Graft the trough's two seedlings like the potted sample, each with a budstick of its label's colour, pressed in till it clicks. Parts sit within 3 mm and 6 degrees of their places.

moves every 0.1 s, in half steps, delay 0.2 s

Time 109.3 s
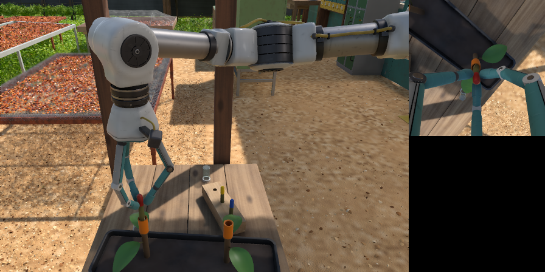C528 R470598367497600499401497490013t500486698i511506698m490506698e539538426

R519444517
R540460542500496500500e512502555
R557486569500494498500i501501500e524510589
R569518591500494498500e537518613
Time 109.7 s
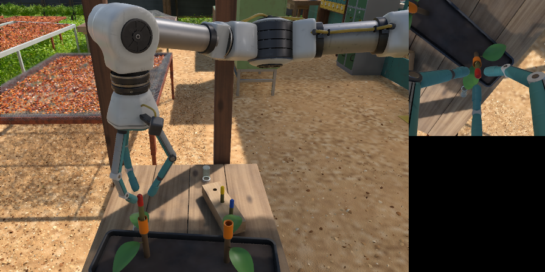C528 R472591369497600499401497489027t500480699i517510699m483510699e540535430

R573538601502494498500
R579554598502492498500
R583562591501492496500
R590562581499492496500
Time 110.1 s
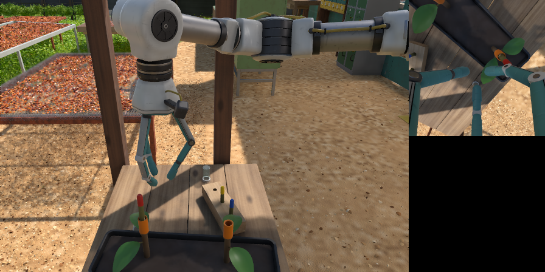C528 R482593383497600499401497486028t500480699i518511699m483510699e546539449

R597562576499492496500
R602562569502492498500
R603562565502492498500
R604566560502492498500
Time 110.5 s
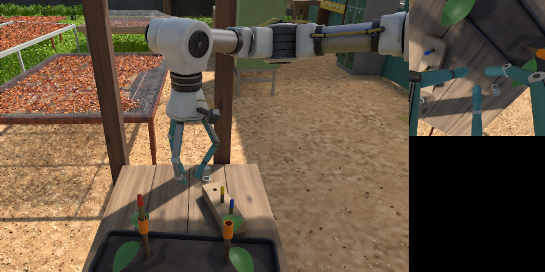C528 R496604396498600499402498481028t500480699i518511699m483510699e557544465

R600572557501492496500
R592578550499492496500
R577582543
R554576529500494498500
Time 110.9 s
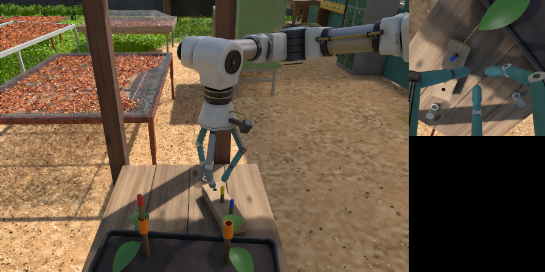C528 R512615407499600500403499477028t500480699i518511699m483510699e569548477

R533562516
R518538507
hold
R504506499
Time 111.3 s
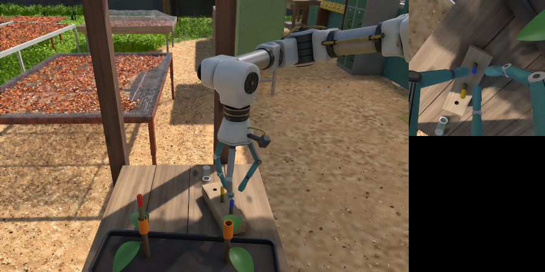C528 R520627412500600499403500474028t500480699i518511699m483510699e575550482

hold
hold
hold
hold
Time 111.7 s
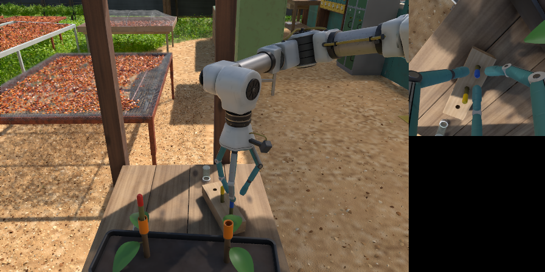C528 R521629412500600499404500474028t500480699i518511699m483510699e576551482

R496506503
R491518508502500502500
R491532508
R495540505
R500540500
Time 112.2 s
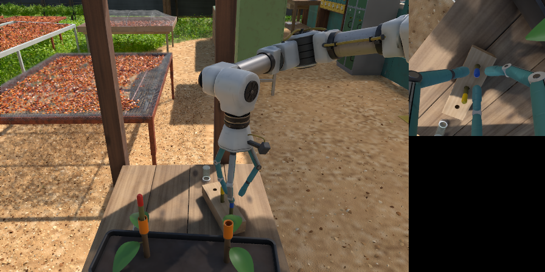C528 R520631413500600500403500474028t500480699i518511699m483510699e576551481

R502536500
R502524500500500500500
hold
hold
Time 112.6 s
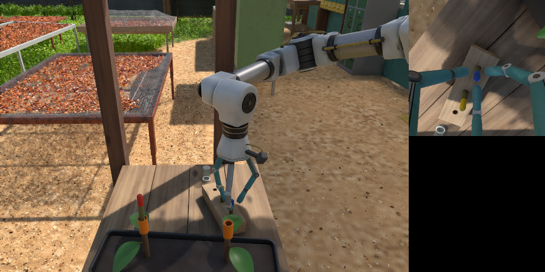C528 R519638413500600500404500474028t500480699i518511699m483510699e576554481

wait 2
Rt500502500i498499500m502499500
Rt500507500i494496500m507496500
Rt500501500i498499500m502499500
Rt500507498i491494497m509495497
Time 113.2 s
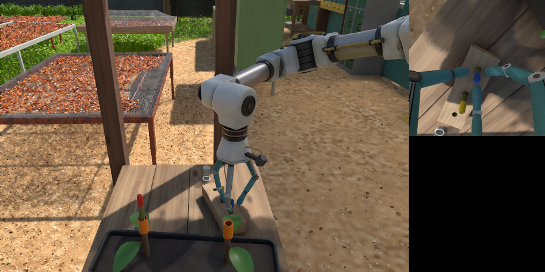C528 R519638413500600500404500474026t500481699i517510699m484510699e576554481

Rt500503500i498498500m502499500
Rt500503501i498498501m502498501
Rt500501502i499500502m500500502
Rt500503499i495498499m504497499
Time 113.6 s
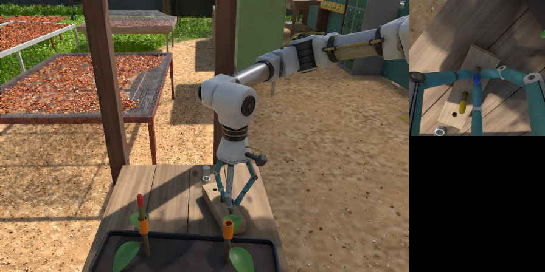C528 R519638413500600500404500474011t500487698i511506698m490506698e576554481

Rt500512496i485492494m515492494
Rt500504499i496498499m504498499
Rt500509498i489494496m511494496
Rt500514495i482489492m518489492
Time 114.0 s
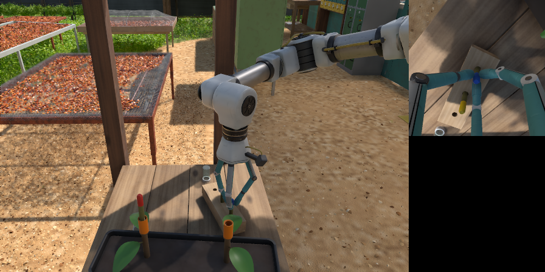C528 R519638413500600500404500474007t500490699i508505699m492505699e576554481

R502494498m518490492
R502484498t500509496i487492494m513493494
R502468498t500506498i490493496m510494496
R502454498t500505499i492494497m509495497
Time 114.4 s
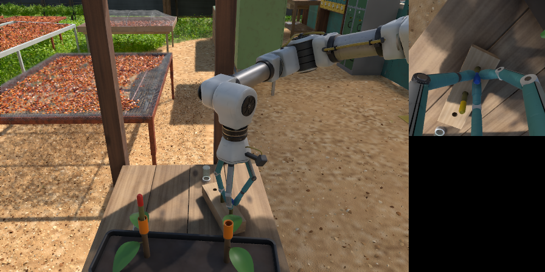C528 R519638413500600500404500474006t500491699i508505699m492505699e576554481

R502444498t500507498i490494496m510495496
R502444498
R502450498t500506498i492495497m508496497
R504466497t500505498i493496497m507497497
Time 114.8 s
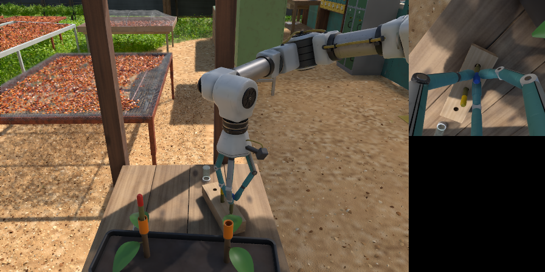C528 R519631413500600500404500474007t500490699i509505699m492504699e576551482

R502480498t500504499i494496498m506497498
hold
Rt500505498i492495497m508497497
Rt500505498i493496497m507497497
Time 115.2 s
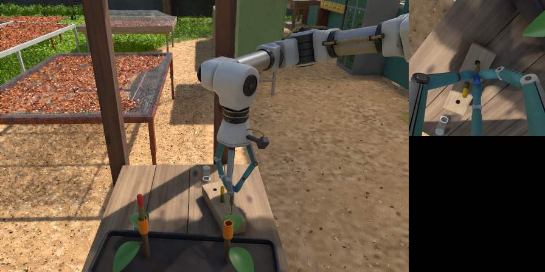C528 R519626413500600500404500474007t500490699i509505699m492505699e575550482

Rt500504499i494497498m506497498
R502486498t500509497i487493494m512493495
R501466496500502500500t500516494i478487490m521488490
R501436486500506500500t500520491i473484486m526486486
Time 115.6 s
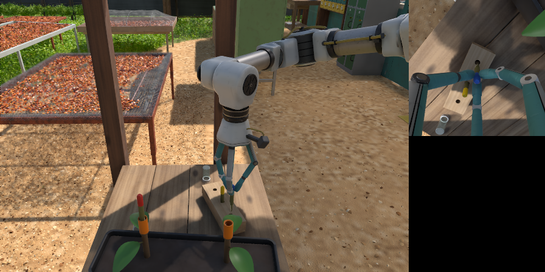C528 R519626413500600500404500474007t500490699i509505699m492505699e575550482

R499406470500512500500m526486487
R497386448500516500500t500519492m526486487
R493380426500518498500
R492382408500520498500
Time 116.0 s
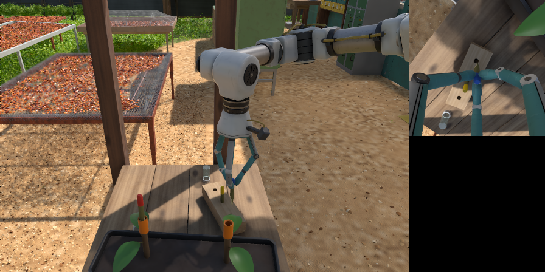C528 R519614410500600500402500479005t500492698i508505699m492504698e572546480

R489390394502520498500
R489400384502520498500e418448419
R488408376502520498500e420426415
R489420370500520498500e427424413
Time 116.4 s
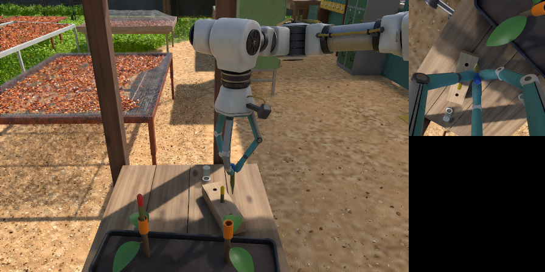C528 R517598397501600500401501488005t500492698i508505699m492504698e560542469

R488436368500520500500e435426408
R489460382500516500500e448448416
R492486408500512500500e464470435
R495504440500508500500
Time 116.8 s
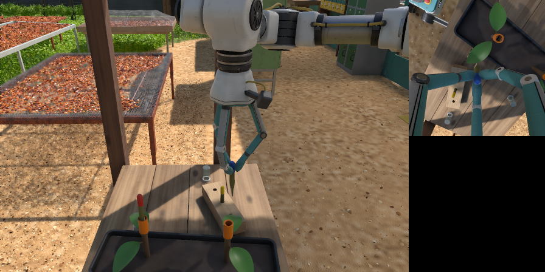C528 R515586376502600500400502499005t500492698i508505699m492504698e548530454

hold
hold
hold
R504498497498500500500t500518493m527487487
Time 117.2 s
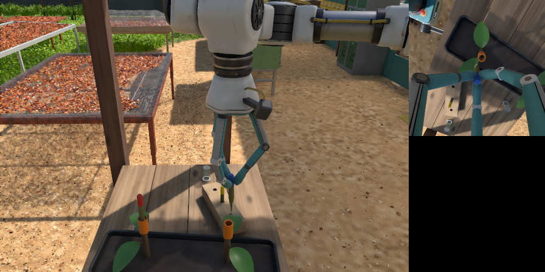C528 R514586367502600500400502504005t500492698i508505699m492504698e545528448

hold
hold
R503500493500500502500
R502500489501498504500
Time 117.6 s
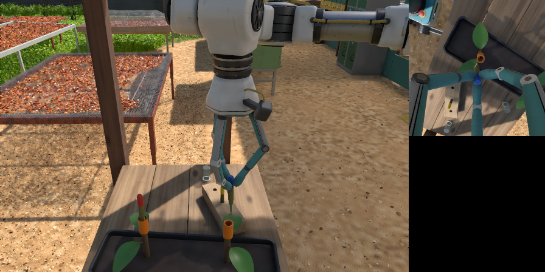C528 R514586366502600499400502504005t500492698i508505699m493505698e545529448

R501504486
R501504486499498504500
R502508487499498504500
R502510489499498506500
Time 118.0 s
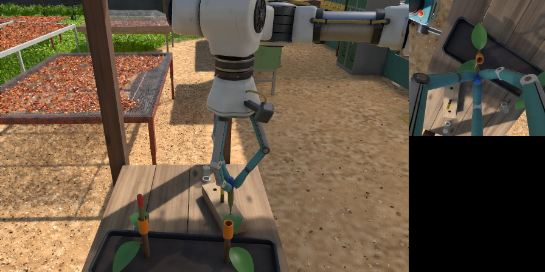C528 R513587365500600499400501503005t500492698i508505699m493505698e545529447

R503510491499498506500
R503512493t500517494i473484486
R503512495
R504512497
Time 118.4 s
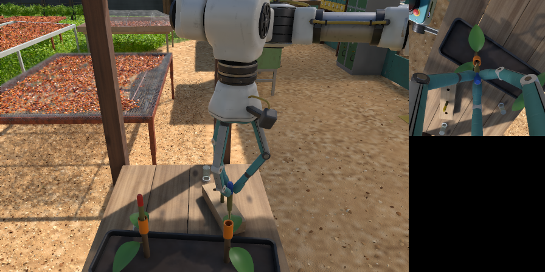C528 R513589364498600499400498502005t500492698i508505699m493505698e545530447

R504512497
R502512498
R502514498
R502514498
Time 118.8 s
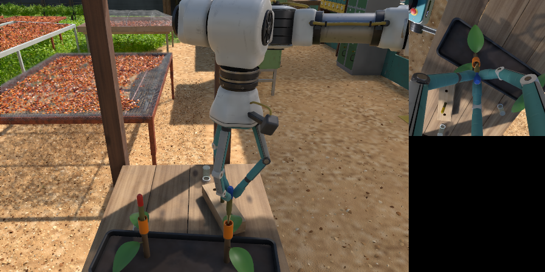C528 R513591364497600499400497502005t500491698i508505699m493505698e545531447

R502514498
R502512500
hold
hold
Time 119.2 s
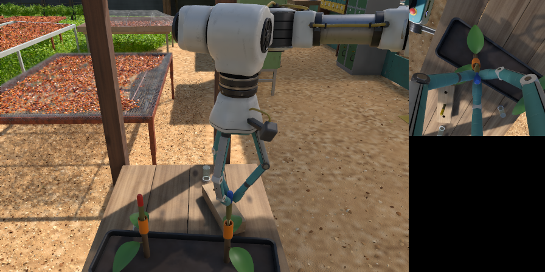C528 R513594364497600499400497502005t500491698i508505699m493505698e545532447

R504500497
hold
hold
hold
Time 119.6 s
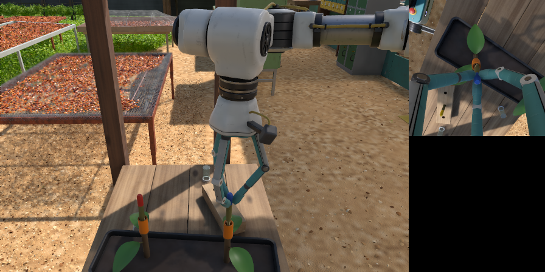C528 R513594364497600499400497502005t500491698i508505699m493505698e545532447

R502506498
R502514498
R502520498
R502526498
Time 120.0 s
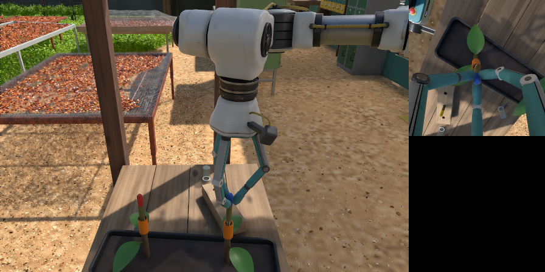C528 R513595364497600498400497502005t500491698i508505699m493505698e545533447

R502526498
R502526500
R502524500
hold
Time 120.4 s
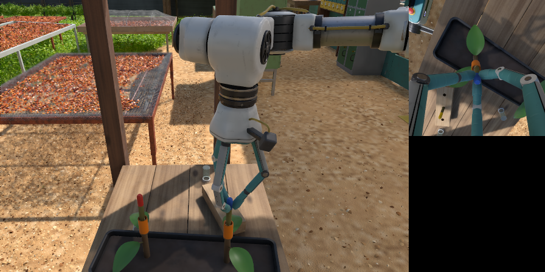C528 R513598363497600498400497502005t500491698i508505699m493505698e545534447

hold
R502512500
R502506500
R502500500
R502498500
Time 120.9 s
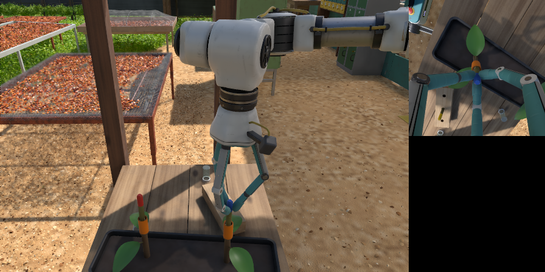C528 R513598363497600498400497502005t500491698i508505698m493504698e545534448

hold
hold
R502496500
R502494500
hold
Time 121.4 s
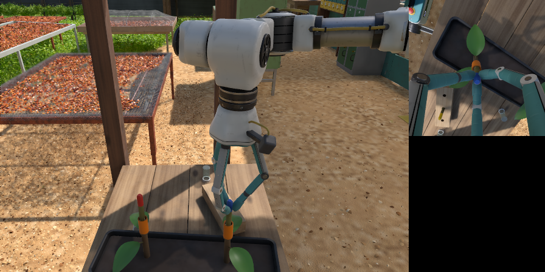C528 R513598364497600498400497502005t500491698i508505699m493504698e545534448

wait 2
Rt500509497i486492494m514494495
Rt500500499i500500501m501500500
Rt500499500i501500500m499500500
Rt500498500i501501500m499501500
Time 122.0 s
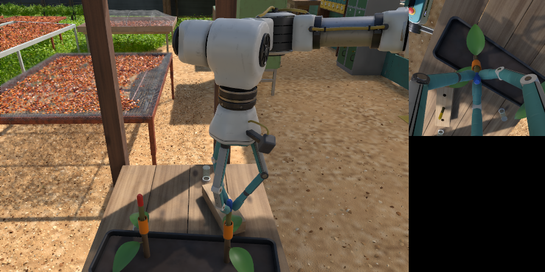C528 R513598364497600499400497502007t500490698i509505699m492505699e545534448

Rt500498500i501501499m499501499
R504494497t500498500i502501499m498501499
R504480497t500492501i507504500m492504500
R502462498t500486501i512507501m487507501
R495444505500502502500t500487501i511506501
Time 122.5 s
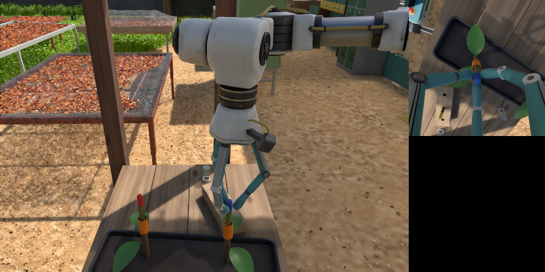C528 R513597364497600499400497502016t500486699i513508699m488507698e545534448

R483434517499506504500m493504500
R459440544497512509500
R436452571496520511500m499501500
R421476593496524513500
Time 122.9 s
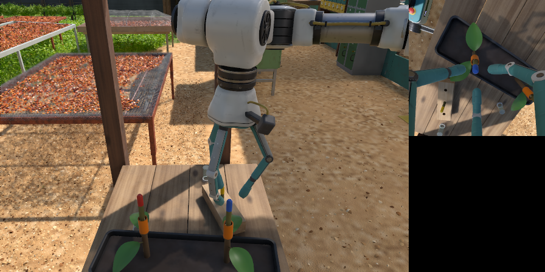C528 R510588366495600498400495504041t500473700i523514700m477513699e546529449

R415498605496526513500
R416522607496528513500
R415540603495530515500
R411554593495530515500
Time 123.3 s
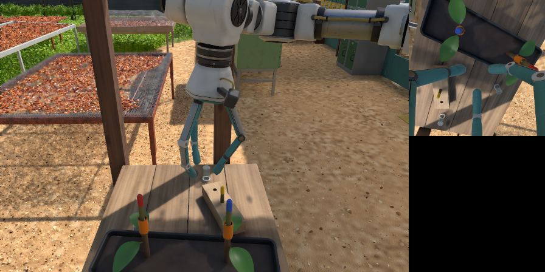C528 R497586382488599497402489518042t500473700i523514700m476514699e551528459

R409566583495530517500
R409578569495530517500
R407588559495530517500
R409596549495530517500
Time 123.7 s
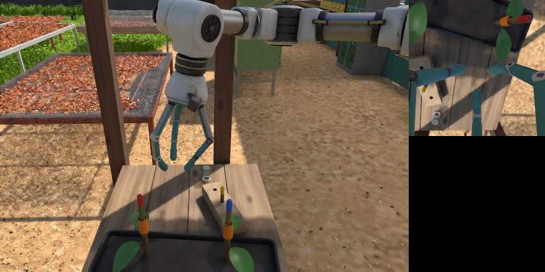C528 R481596396480598496408482535042t500473700i523514700m476514699e555533465

R414604540495530515500
R420612531495530515500
R429618523495528515500
R442624517495526515500
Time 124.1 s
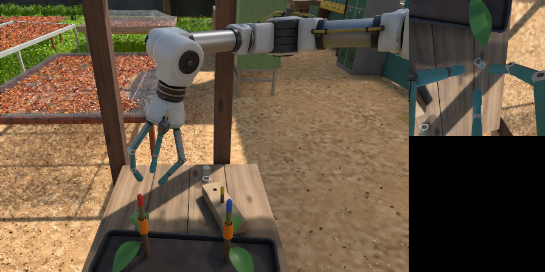C528 R466613403472596497416477550042t500473700i523514700m476514699e555540463

R457620510497524515500
R474604505496520513500
R488578500498514511500
R496546499
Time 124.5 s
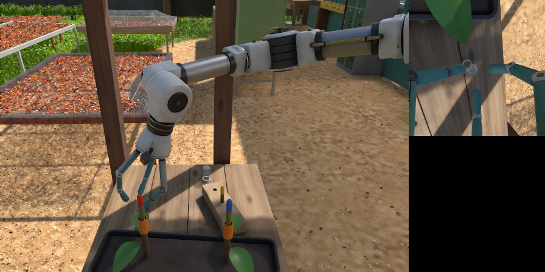C528 R458632406465594499426473561042t500473700i523514700m476514699e554549459

R500522500
hold
hold
R504498497
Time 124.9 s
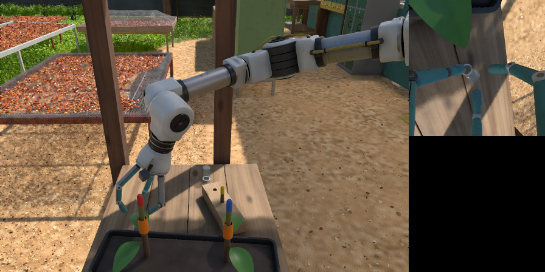C528 R456638406462593500429471564042t500473700i523514700m476514699e555552458

hold
R502504502500502500500
R500516510
R500528512
R500540510
R501544504
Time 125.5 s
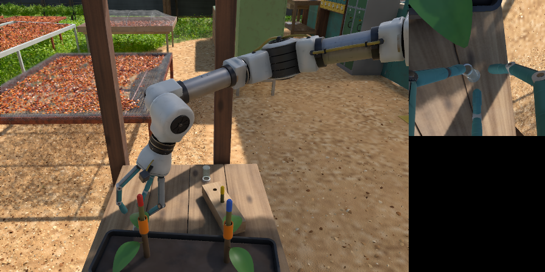C528 R456640407462593500429471565042t500473700i523514700m476514699e555553458

R502544500
R504536499
hold
R502506500
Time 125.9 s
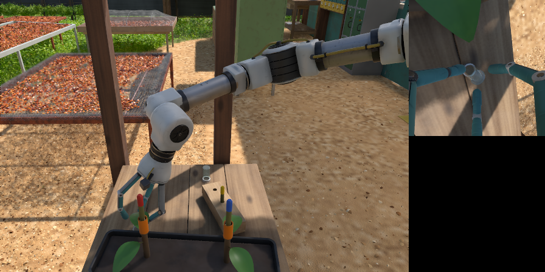C528 R456647408462593500429471565042t500473700i523514700m476514699e555556456

hold
hold
Rt500503500i497498500m502499500
Rt500505500i495497500m504498500
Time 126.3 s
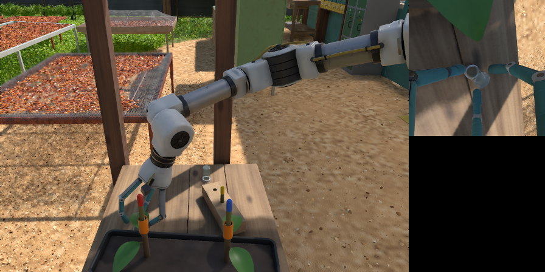C528 R456649408462593500429471565042t500473700i523514700m476514699e555556456

Rt500505500m504498500
Rt500505500i495497500m504498500
Rt500505500i495497500m504497500
Rt500505500i495497500
Rt500505500i495497500m504498500
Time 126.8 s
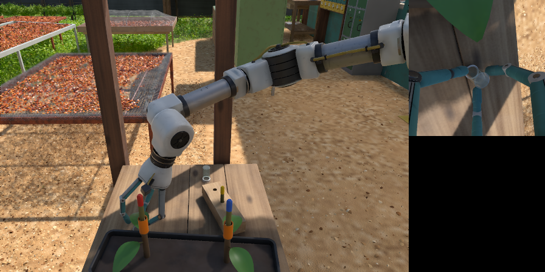C528 R456649408462593500429471565029t500480700i517510700m481511699e555556456

Rt500501500i499499500m500500501
Rt500504498i494497497m505497498
Rt500507497i490494496m509494496
R502496498
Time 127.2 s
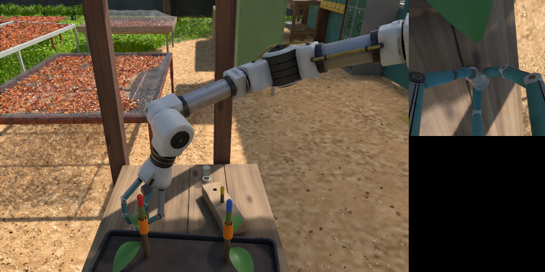C528 R456649408462593500429471565024t500483700i515509700m483510700e555556456

R502480498i492496497
R504460497500498500500
R509430496500496498500
R519406494502494498500i493496498
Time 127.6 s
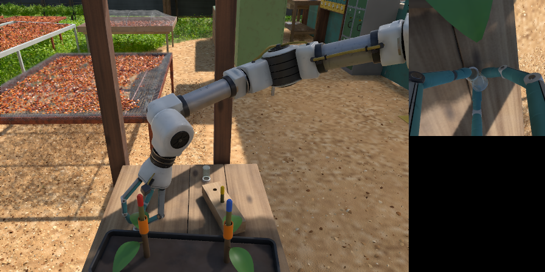C528 R456648408462593500429471565021t500484699i513507699m484510699e555556457

R533388490501490496500
R545380482501488496500
R554376474501488494500
R557376465501488494500
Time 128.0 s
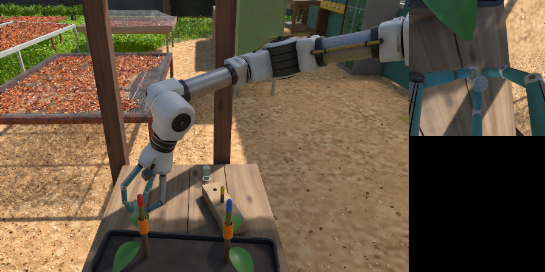C528 R459634407463593499427472562021t500484699i513508699m484510699e556549462

R551378454501488494500
R543380446501486494500
R527382434501486494500
R510386423501486494500
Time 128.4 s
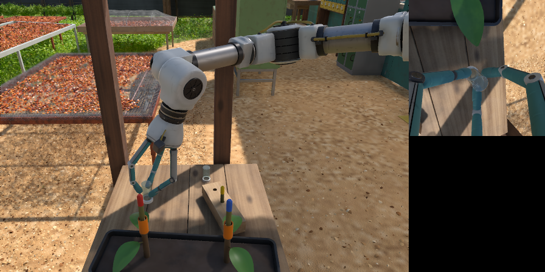C528 R467615402466594497422474557021t500484699i513507699m484510699e557541465

R497390415501486494500
R490396408501488494500i492497497m508494497
R491404404501488496500
R495416407501490496500
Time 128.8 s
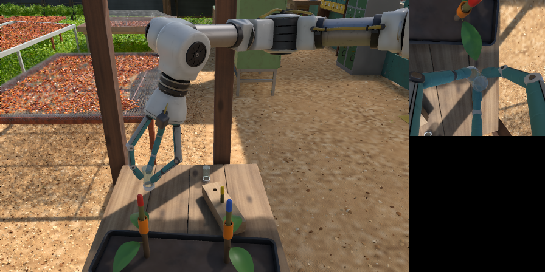C528 R469595388470595494416477550021t500484699i513508699m484510699e551534458

R502434420502492498500
R507450440500494498500
R509470462
hold
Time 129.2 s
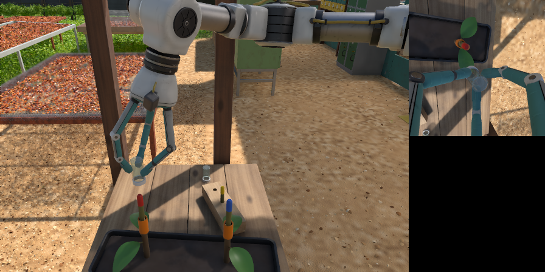C528 R468585376472596494414478546021t500484699i512508699m483509699e545528447

hold
hold
hold
R507500482500500502500i494497498m509495497
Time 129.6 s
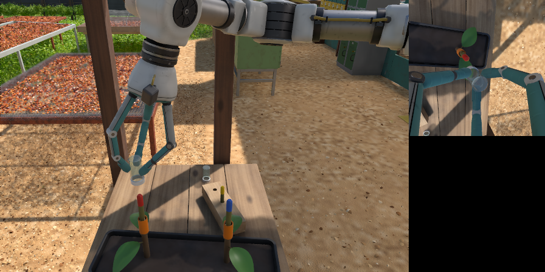C528 R469582373473596493413478545021t500484699i512508699m483509699e544527446

R511502470503500504500
R515508459
R513512461503500504500
R511520472
R507528484
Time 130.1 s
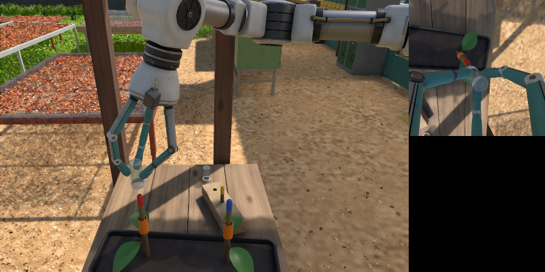C528 R470583369471596494413477545021t500484699i513508699m483510699e543528443

R505532493
R504532497
R502532498
R502532500
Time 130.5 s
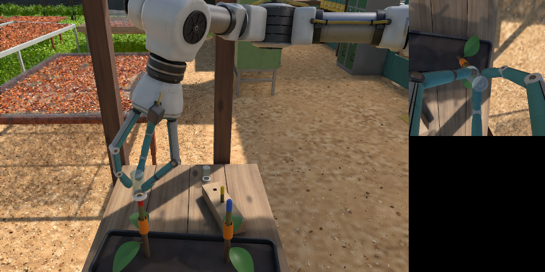C528 R471587366471595494414476544021t500484699i513508699m483510699e543530443

R502534500
R502532500
R502532498
R504530497
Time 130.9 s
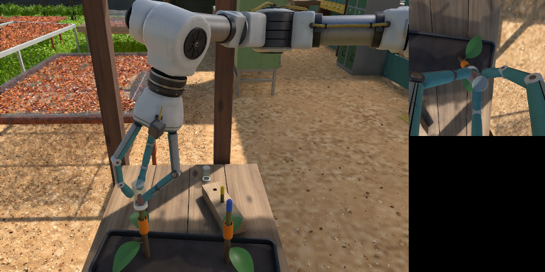C528 R471594366471595494414476544021t500484699i513508699m483510699e543533443

R504522497
hold
hold
hold
